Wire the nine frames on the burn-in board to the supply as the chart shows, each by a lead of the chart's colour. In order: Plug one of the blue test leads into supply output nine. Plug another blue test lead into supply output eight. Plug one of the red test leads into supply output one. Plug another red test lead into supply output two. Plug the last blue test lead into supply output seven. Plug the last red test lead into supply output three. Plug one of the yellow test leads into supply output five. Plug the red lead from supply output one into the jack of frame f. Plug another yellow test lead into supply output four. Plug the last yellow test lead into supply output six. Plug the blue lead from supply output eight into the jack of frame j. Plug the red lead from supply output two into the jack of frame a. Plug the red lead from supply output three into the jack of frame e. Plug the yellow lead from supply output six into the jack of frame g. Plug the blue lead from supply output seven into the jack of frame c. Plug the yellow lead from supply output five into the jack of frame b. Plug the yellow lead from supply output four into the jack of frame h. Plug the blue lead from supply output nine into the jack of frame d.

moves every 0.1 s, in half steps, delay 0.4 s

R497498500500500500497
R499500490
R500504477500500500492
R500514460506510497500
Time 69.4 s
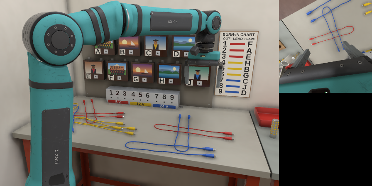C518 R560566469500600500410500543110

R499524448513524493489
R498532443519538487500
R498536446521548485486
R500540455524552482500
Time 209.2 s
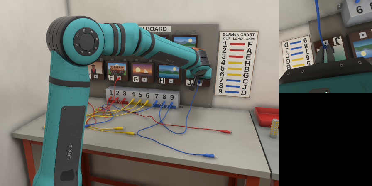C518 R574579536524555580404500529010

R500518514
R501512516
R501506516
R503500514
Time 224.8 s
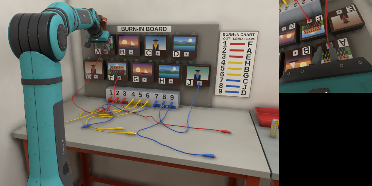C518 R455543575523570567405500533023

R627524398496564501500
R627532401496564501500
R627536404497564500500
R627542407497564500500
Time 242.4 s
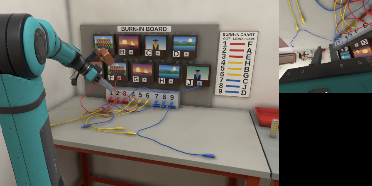C518 R469580503571568516479499598024

R562582414499542501500
R549576430500528500500
R534562452
R522546471
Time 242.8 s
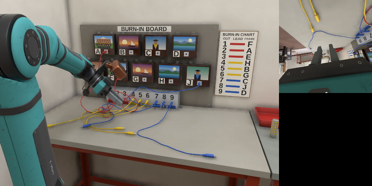C518 R481592486572569493511499599024

R511530483
R506518492
R501508496
hold
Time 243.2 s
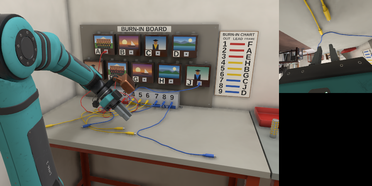C518 R489603475570569482526499597024

hold
hold
hold
hold
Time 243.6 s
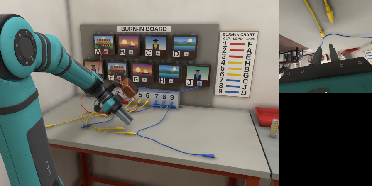C518 R490607474570569481526499596024

R499498499
R497500500
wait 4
R500508497499500496500
R500520497497500491500
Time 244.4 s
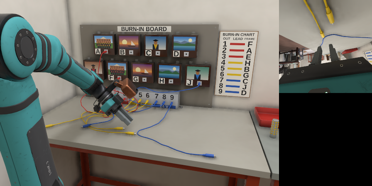C518 R489607474570569481526499596024

R497536497493502482500
R497548497492502474500
R496552499493502476500
R497548497496500484500
R497536497
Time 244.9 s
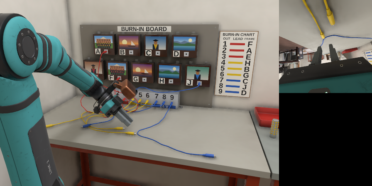C518 R489609474572567481526499596024

hold
R499510499
hold
hold
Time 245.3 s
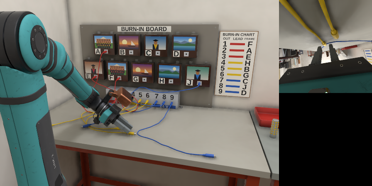C518 R489617474579558478527500596024

R501498499500500500476
hold
hold
hold
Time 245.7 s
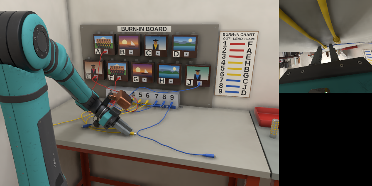C518 R489619474579557478527500596024

hold
hold
R500484500
R501464504500498500500
R505432517500490500500
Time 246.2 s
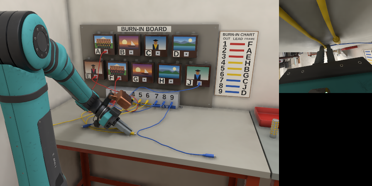C518 R489619474579557478527500596010

R512408533501480501500
R521394553501464504500
R526392567501450507500
R530398580501440510500
R532404587501436513500
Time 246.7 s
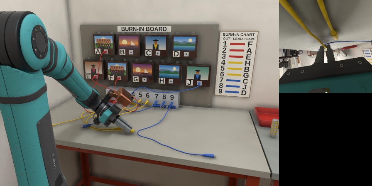C518 R489615475579557479526500597010

R532412595500434514500
R531416601498434513500
R530422608500434508500
R529426612500434506500
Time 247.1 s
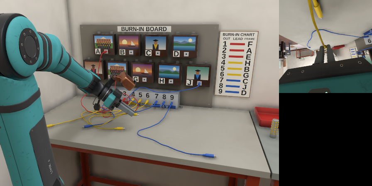C518 R493599484580561496504501600010

R527432616501434501500
R524438619504434499500
R521444622509434494500
R516450622511434492500
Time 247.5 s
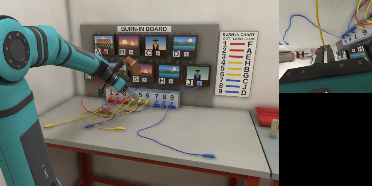C518 R498586500571567522469501595010

R510458622513436490500
R503466620514438489500
R496478610514444492500
R492490600513450493500
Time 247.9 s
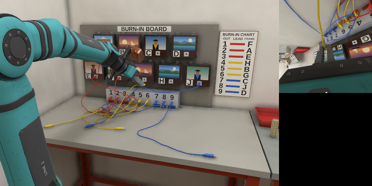C518 R502576518559567546438501579010

R492508589510456496500
R493524582507462499500
R499538571504472499500
R504542561503482500500
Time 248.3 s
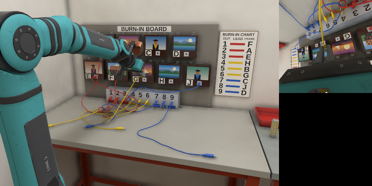C518 R503570537543561567416501554010

R505536545
R504528533501494501500
R503516517
R500508508
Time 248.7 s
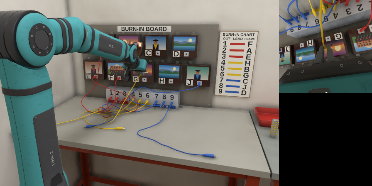C518 R502573551528557577406500534010

R500502503500500500500
hold
hold
hold
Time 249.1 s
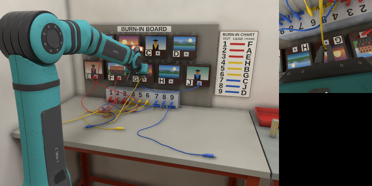C518 R503578557524557579405500530010

hold
R500502500
R500508500
R501516504
